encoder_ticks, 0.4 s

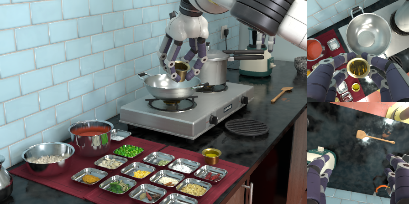R joints 1 108 9 88 107 -100 -89, 517 -867 239, 0 0 -100, 0 100 0, 202, tips 29 -117 235, 29 116 235, -29 116 235, -29 -116 235. L joints 120 16 -102 82 -68 74 -69, 779 -7 272, 23 -21 -95, -68 -73 0, 18, tips 30 24 234, 29 -20 233, -29 -21 234, -29 26 234. Torso joints 569. Camera 390 1494 655, 29 -90 -31, -95 -31 -1
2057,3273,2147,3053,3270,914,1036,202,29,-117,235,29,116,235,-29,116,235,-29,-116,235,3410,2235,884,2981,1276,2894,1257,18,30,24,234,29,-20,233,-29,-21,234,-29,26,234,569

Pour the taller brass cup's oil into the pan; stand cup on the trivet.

2060,3269,2145,3053,3269,915,1036,202,29,-117,235,29,116,235,-29,116,235,-29,-116,235,3380,2166,881,2914,1233,2811,1276,3,30,15,230,29,-7,228,-29,-7,229,-29,12,229,571
